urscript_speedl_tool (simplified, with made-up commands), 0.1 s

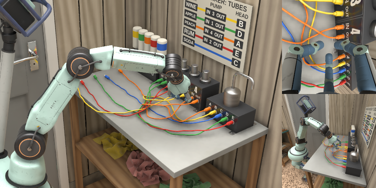R 194 867 1582, 26 81 53, 96 -29 -3, 27, tips 0 -21 146, 18 11 146, -19 11 146. Base. Camera 975, 1 48 88, 100 -1 0

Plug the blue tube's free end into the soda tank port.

speedl(in_tool([0.169, -0.147, 0.056, 0.34, 0.09, -0.42]), a=5)
rq_move(207)
set_thumb([0.000, 0.000, 0.000])
set_index([0.000, 0.000, 0.000])
set_middle([0.000, 0.000, 0.000])
set_base([0.000, 0.000, 0.00])
